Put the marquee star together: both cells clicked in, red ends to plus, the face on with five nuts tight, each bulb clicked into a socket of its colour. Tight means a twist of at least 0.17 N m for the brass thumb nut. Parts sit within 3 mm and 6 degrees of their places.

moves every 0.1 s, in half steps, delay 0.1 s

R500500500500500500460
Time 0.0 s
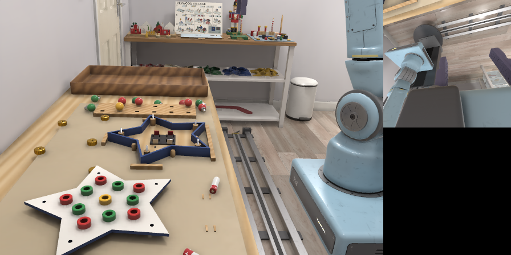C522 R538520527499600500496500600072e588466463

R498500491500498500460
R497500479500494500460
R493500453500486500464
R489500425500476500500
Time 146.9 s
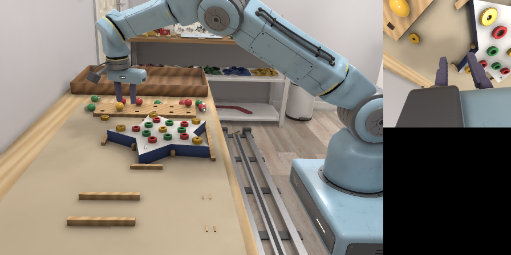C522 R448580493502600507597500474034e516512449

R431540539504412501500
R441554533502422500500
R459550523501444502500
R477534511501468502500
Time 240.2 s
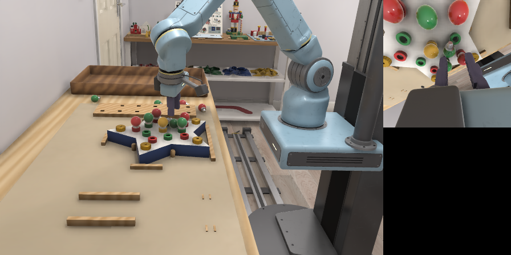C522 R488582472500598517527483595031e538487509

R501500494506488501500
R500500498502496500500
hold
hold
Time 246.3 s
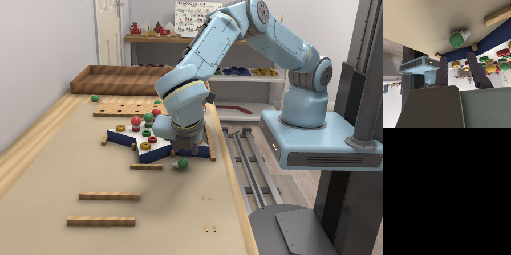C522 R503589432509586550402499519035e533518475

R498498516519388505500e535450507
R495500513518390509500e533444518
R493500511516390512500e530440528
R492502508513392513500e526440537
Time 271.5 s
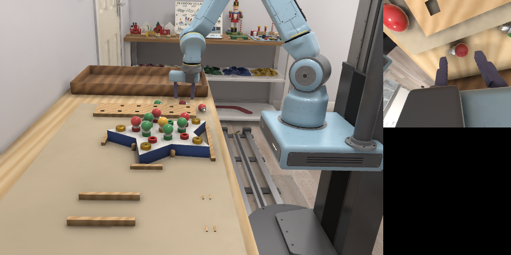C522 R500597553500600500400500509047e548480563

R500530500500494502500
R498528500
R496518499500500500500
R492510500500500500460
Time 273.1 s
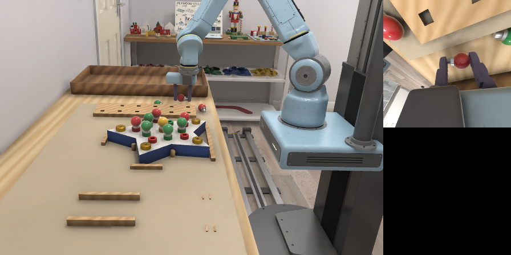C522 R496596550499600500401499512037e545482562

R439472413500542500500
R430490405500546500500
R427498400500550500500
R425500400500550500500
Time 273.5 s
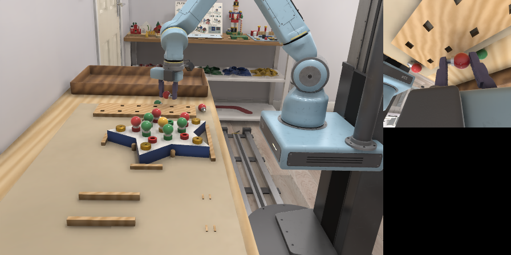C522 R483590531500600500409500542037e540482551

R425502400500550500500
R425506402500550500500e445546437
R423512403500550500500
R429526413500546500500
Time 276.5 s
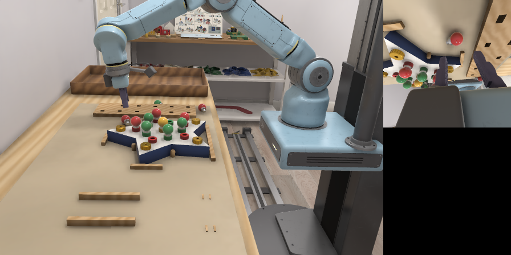C522 R453584494519598501491500600042e517506519

R483502510491588453500
R482506514483594453500
R482514514476594455500
R482530516469590459500
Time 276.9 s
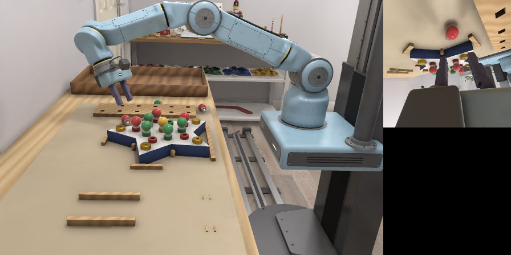C522 R449584496543586471555501584036e507523523

R484538517468578470500
R490528514478554482500
R496512507486532490500
hold
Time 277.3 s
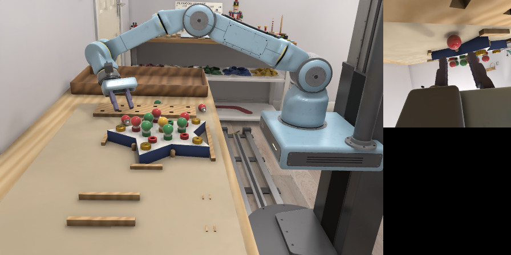C522 R446589499536569436588499548036e504526536

R498502501
R500502500500500500500
hold
hold
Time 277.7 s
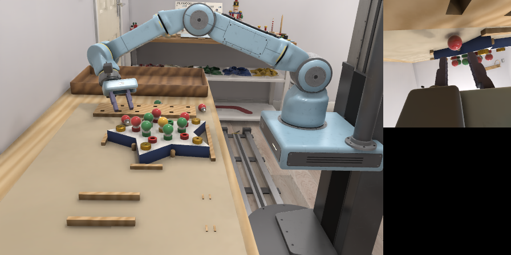C522 R446590499534567434589499545036e504526537

R500504498
R501512496500502500500
R504524493500504500500
R506530491500504500500
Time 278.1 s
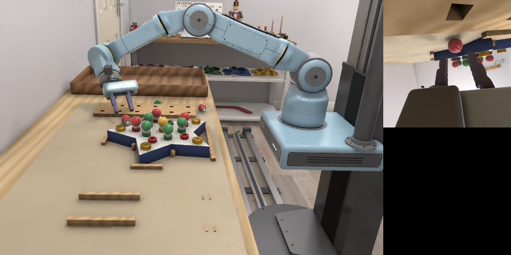C522 R446592498534567434590499545036e504526537

R506530491500504500500
R506526493500504500500
R507516496
R508506500500502500464
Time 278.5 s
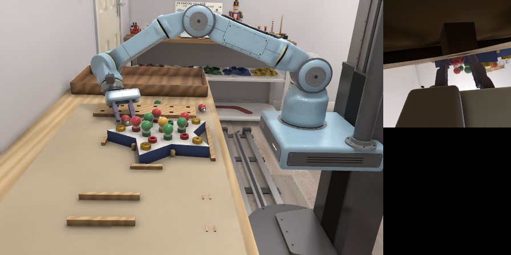C522 R448598497532567433591499542036e504527536

hold
R501500502
hold
hold
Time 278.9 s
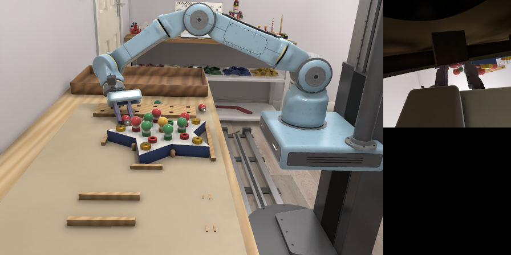C522 R449598497531567433591499541026e504526537

hold
hold
hold
R500486500
R500466498
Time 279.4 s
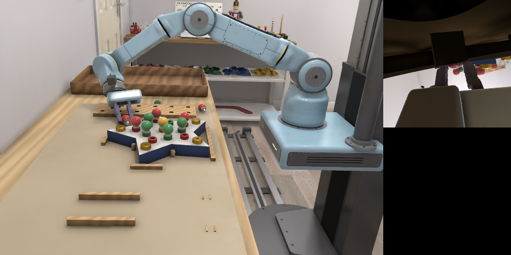C522 R449598497531567433591499541025e504526537

R501434496504500501500
R504412491509504504500
R515410471522514510500
R527428449538524513500
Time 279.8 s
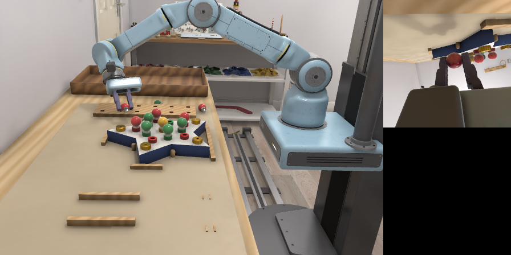C522 R449586496530569434592499540025e508517535

R534458436550528514500e579406410
R533486438554530513500e573434402
R534496436555532511500
R536496437556532507500
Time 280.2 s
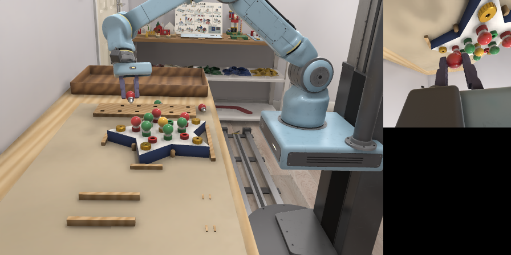C522 R456576484511590458598498520025e524498517

R535500439557532503500
R536500437557532501500
R538502437556532497500
R537502441551530494500
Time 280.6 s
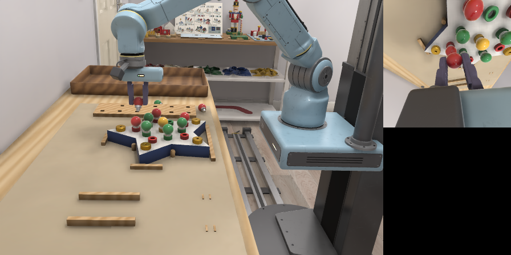C522 R464575470502600497600498496025e537497493

R534502442551530492500e500568422
R534506444548528489500e487580435
R531520450542526488500e477594443
R523530462531520489500
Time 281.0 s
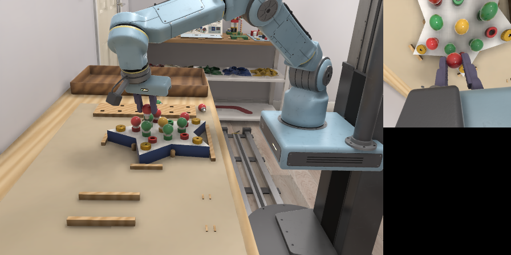C522 R472575457511594532596499473025e538511475

R513536480516510494500
R505528497505504497500
R500516502
hold
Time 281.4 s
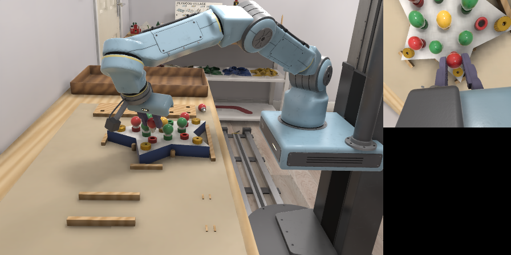C522 R475582452519587545593499464025e535523469

hold
hold
R500502500
R500506500
R500510500
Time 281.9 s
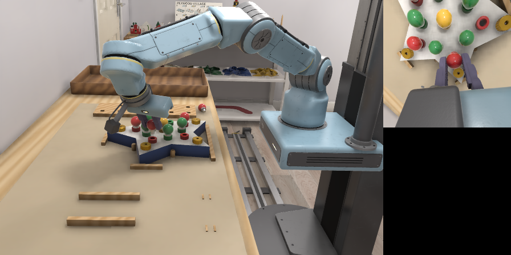C522 R475582452519587545593498464025e535524469

R500512500
R500514500
R500514500
R500516500
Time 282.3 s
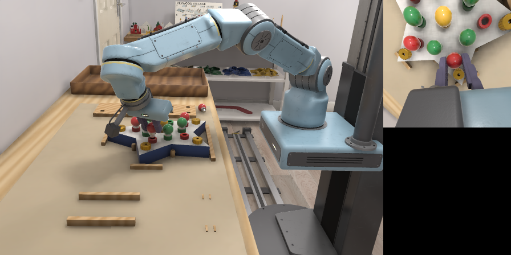C522 R475585452519587545593498464025e535524469

R500518500
R500518500
R500520500
R500522500
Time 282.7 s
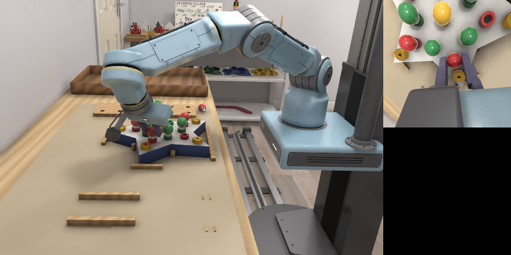C522 R475587452519587545593499464025e534525468

R500524500
hold
hold
R500512500
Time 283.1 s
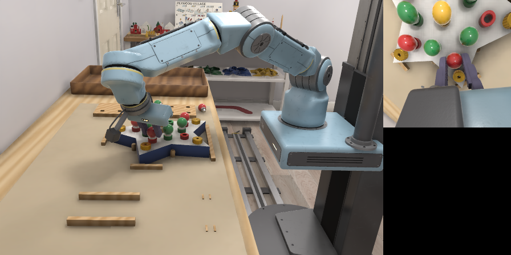C522 R475587452519587545593498464025e534526468

R500504500500500500510
R500502500500500500508
R500500500
hold
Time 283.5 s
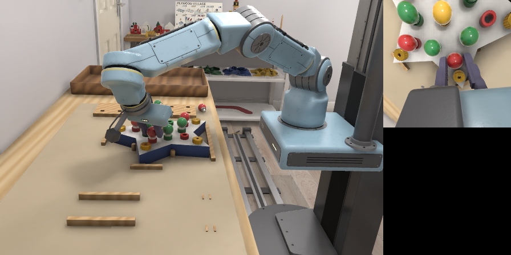C522 R475588452519587545593498464033e534526468

hold
R498492500
R496480501
R495458503
R499442506
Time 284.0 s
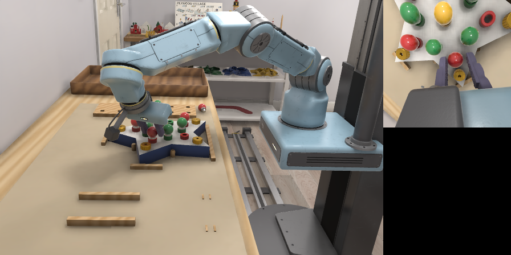C522 R474586452519587545593498464033e534525469

R500448518498498501500
R497468538493496502514
R494486568489492503500
R490496594486488505500
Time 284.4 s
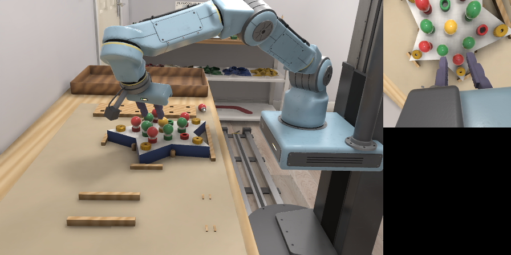C522 R474576457517589543594499465036e536517472

R490498609485488504500
R491500615485486504500
R491500615484486506500
R489500613482486506500
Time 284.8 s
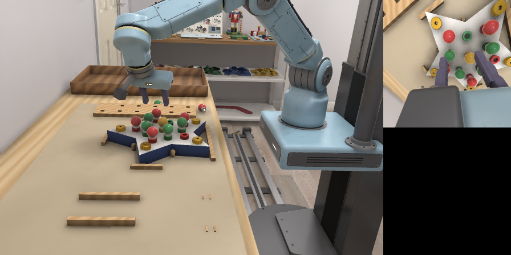C522 R471575480510593534597499474047e540501484

R488498617483486504500
R490498617483486502500
R491500615483486502500
R490500619483488504500
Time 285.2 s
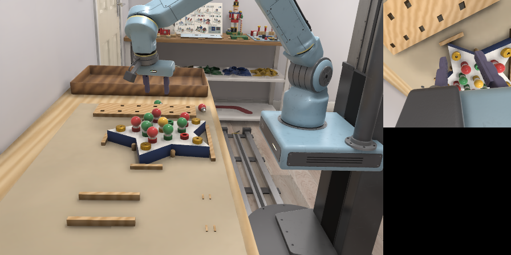C522 R469575504504597523599499485047e540490500

R491500615483488502500
R491504615483486502500
R491522613483486502500
R492542603483488502500
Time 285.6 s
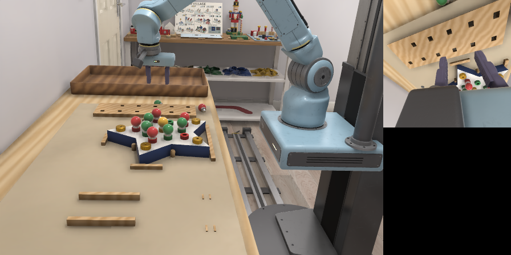C522 R467576530501600510600500495047e538485518

R493568581488492499500
R495580554492494500500
R498564526
R502540511
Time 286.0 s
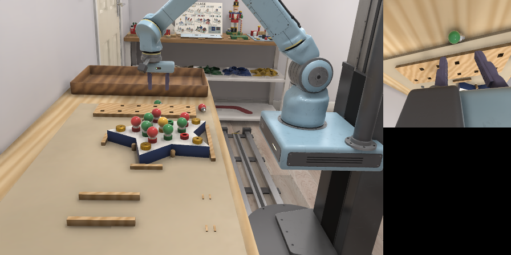C522 R465589548500600500600500502047e529490531

R502520500
hold
R500500500500500500500
hold
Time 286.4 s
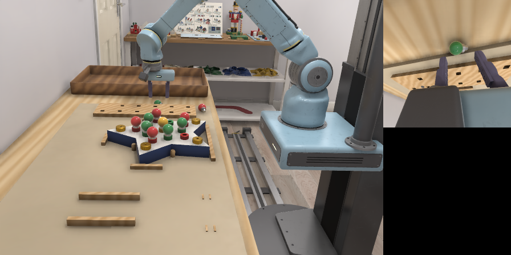C522 R466594549499600500600501502047e527492532

hold
R500504500
R500512500
R500524500
R500532500
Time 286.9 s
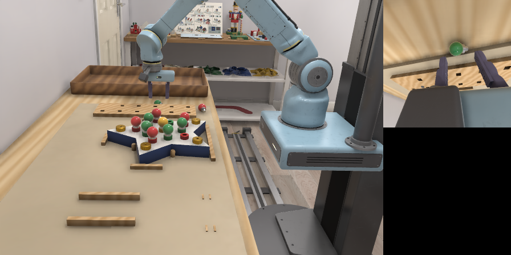C522 R465596549499600500600501503047e526493532

R500534500
R502528500
R506518501
R508508502500500500460
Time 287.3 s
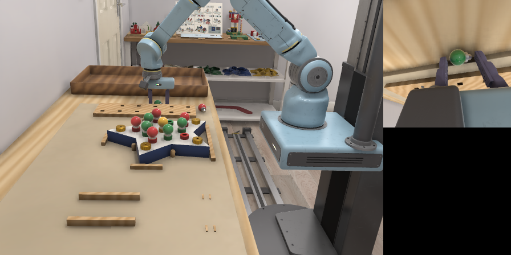C522 R466602549499600500600501502047e523496532

R506502499500500500460
R502500499500500500460
R500500500
hold
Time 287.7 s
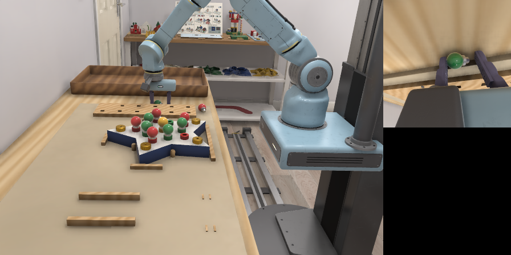C522 R467603549499600500600501502047e523496533

R500500500500500500460
R500500500
hold
hold
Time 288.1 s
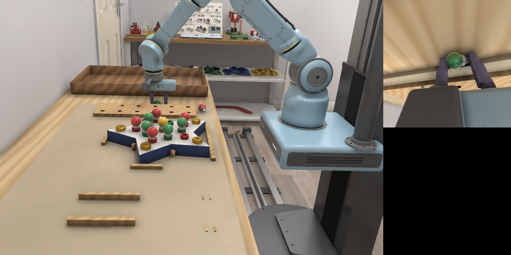C522 R467603550499600500600501502037e523496533

hold
R500484500
R499466498
R497448489500502500500
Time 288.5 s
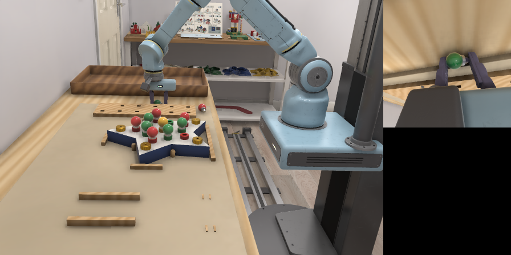C522 R467602550499600500600501502036e524496533

R492440473500508500500
R484456447500516500500
R474478420500524500500
R469494400500528500500
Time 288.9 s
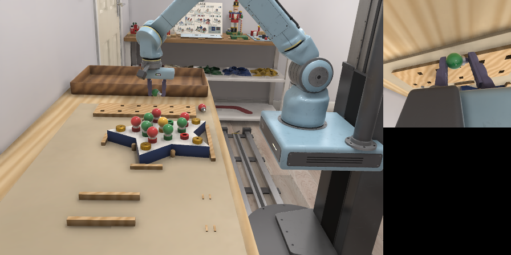C522 R465591543499600500600501496036e528491528

R469498392500530500500
R467502389500532500500e490528438
R466510387500532500500
R470526396500530500500
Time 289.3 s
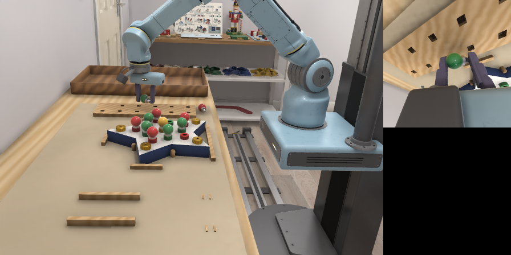C522 R458590520500600500596500473036e527496514

R474538405500528502500
R482532432500520502500
R487516460500512500500
R494508482
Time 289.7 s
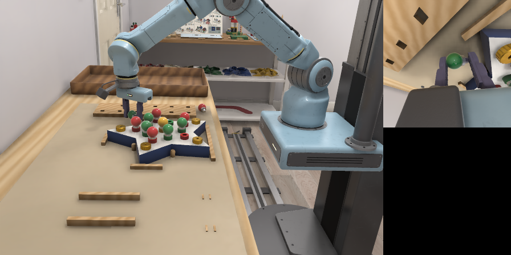C522 R452597500500600500589500455036e524506501

R499506494
R502508500
R500510502
R500510500
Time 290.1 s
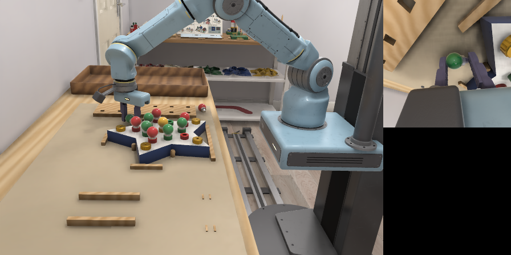C522 R452598498500600500588500453036e523508500

R500506500
hold
hold
R500500500500500500510
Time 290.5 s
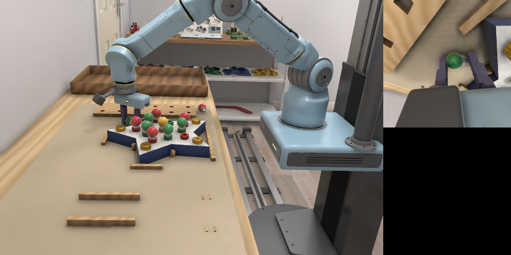C522 R452600498500600500588500453036e523508500

R500500500500500500509
hold
hold
R500498500
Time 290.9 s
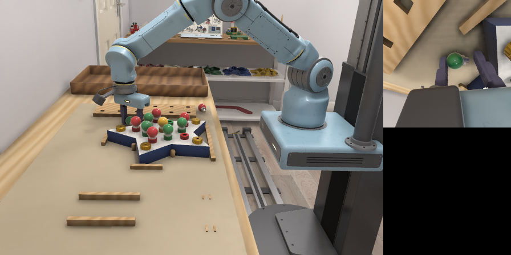C522 R452600498500600500588500453045e523508500

R496492501498498501500
R491482502493492504500
R491466502484474506500
R494454499471456509500
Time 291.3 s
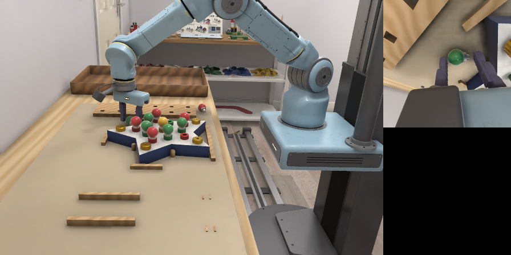C522 R451597498498600496590500457045e523507501

R495464495459442509500
R493482494453432505491
R496494493449426500500
R500498492446424493500
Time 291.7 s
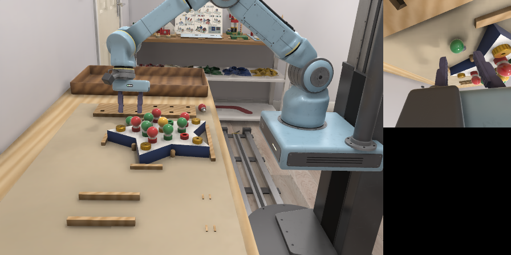C522 R449590497502594466600499502042e520502519

R500500492449430488500e438582586
R501500494457438483500e438600576
R502500499465446481500e445610557
R502500499475458484500
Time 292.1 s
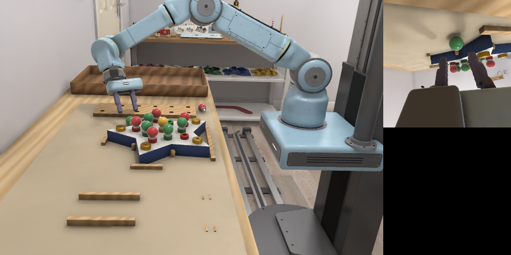C522 R450590496533576444586499550036e508518537

R502502500482470488500
R504502499492484492500
hold
R500500498
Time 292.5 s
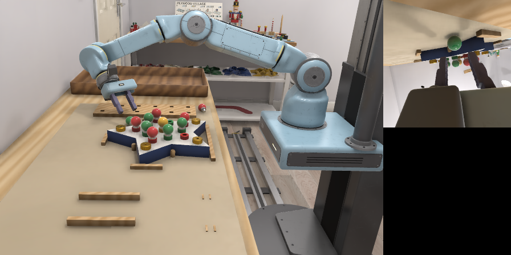C522 R450590496549567444575499566036e502533540

hold
hold
R502504499
R503512497
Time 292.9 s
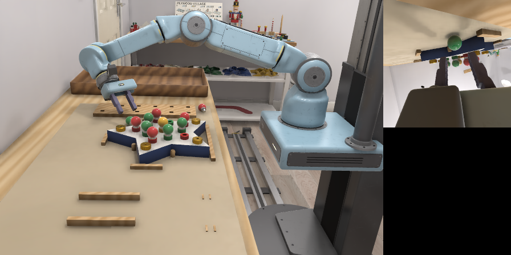C522 R450590495549567444575499566036e502534539

R506522493500502500500
R508530492500504500500
R508530492500504500500
R508526494500504500500
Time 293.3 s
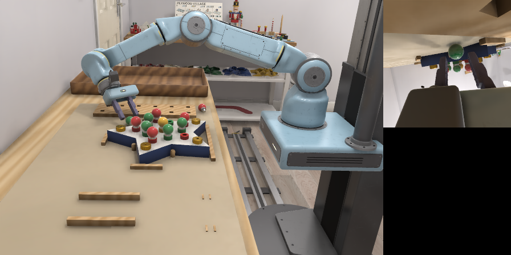C522 R452595494548567444576499564036e502534540

R507518498
R507506504500502500464
R505502503
hold
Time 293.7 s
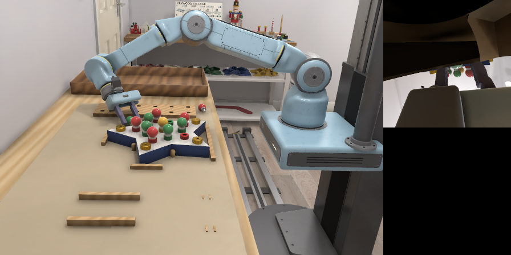C522 R453598494547567443578499563034e502533540

hold
hold
hold
hold
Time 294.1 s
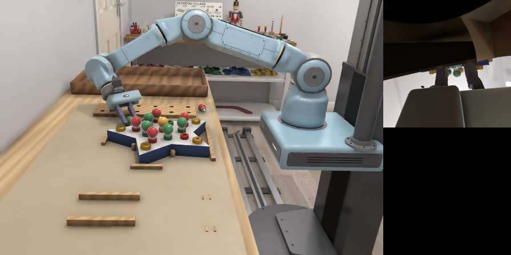C522 R453598494547567443578499563026e502533541

hold
R500484500
R500462500
R504430499503498503500
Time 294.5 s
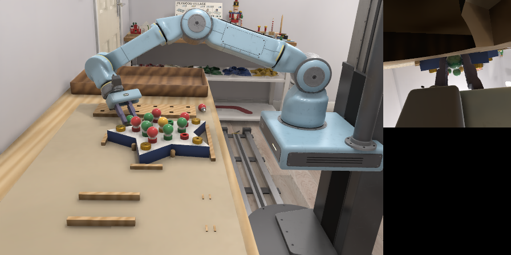C522 R453596494547567443578499563025e502532541

R509412496510496509500e527434498
R528412486525494523500e547398493
R544434478542490537500e569374469
R557460469552486548500
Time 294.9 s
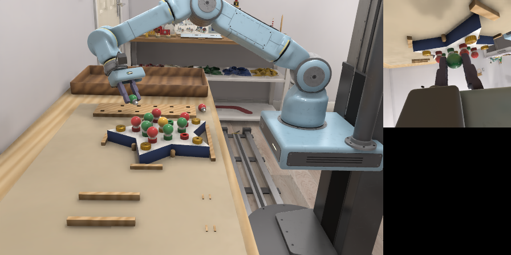C522 R457579492540579454576500565025e508517540

R559486467555484554500
R557496470555486554500
R554496474549488551500
R549500475544488550500e584444432
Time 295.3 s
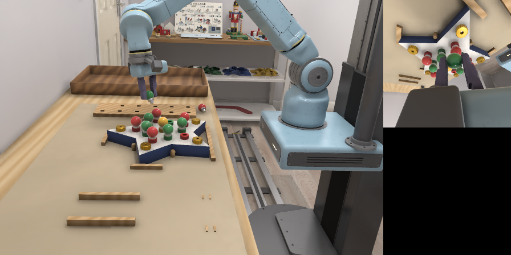C522 R470575485507600494568500573025e529492525

R545500476540488547500e575458436
R543506475539490544500e569472428
R541516475535490543500
R531524481525492533500
